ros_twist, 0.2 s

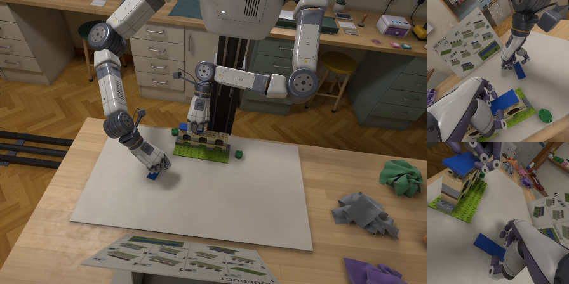R 528 -236 32, 0 0 -100, 27 96 0, 26, tips 16 18 106, 16 75 107, 6 43 74, -10 40 66, -21 39 60. L 389 -122 113, -2 -8 -100, -100 4 2, 15, tips 17 -26 106, 18 -68 108, 6 -44 64, -10 -42 58, -22 -41 52. Base. Camera 1040 -44 851, -63 1 -78, -9 99 9

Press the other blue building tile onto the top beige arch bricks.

right_twist: {linear: {x: -0.001, y: 0.003, z: -0.071}, angular: {x: 0.00, y: 0.00, z: 0.04}}
right_gripper: {position: 0.026}
right_thumb: {thumb_x: 0.000, thumb_y: 0.000, thumb_z: 0.000}
right_index: {index_x: 0.000, index_y: 0.000, index_z: 0.000}
right_middle: {middle_x: 0.000, middle_y: 0.000, middle_z: 0.000}
right_ring: {ring_x: 0.000, ring_y: 0.000, ring_z: 0.000}
right_little: {little_x: 0.000, little_y: 0.000, little_z: 0.000}
left_twist: {linear: {x: 0.006, y: 0.002, z: -0.033}, angular: {x: 0.00, y: 0.00, z: 0.09}}
left_gripper: {position: 0.000}
left_thumb: {thumb_x: 0.000, thumb_y: 0.000, thumb_z: 0.000}
left_index: {index_x: 0.000, index_y: 0.000, index_z: 0.000}
left_middle: {middle_x: 0.000, middle_y: 0.000, middle_z: 0.000}
left_ring: {ring_x: 0.000, ring_y: 0.000, ring_z: 0.000}
left_little: {little_x: 0.000, little_y: 0.000, little_z: 0.000}
cmd_vel: {linear: {x: 0.000, y: 0.000}, angular: {z: 0.00}}
